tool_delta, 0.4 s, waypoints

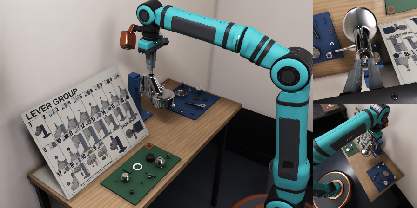R -26 603 1218, 0 100 0, -59 0 -81, 13. Base. Camera 906, 0 55 84, 100 1 0

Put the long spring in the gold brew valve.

R499500528500500500488 B500500500
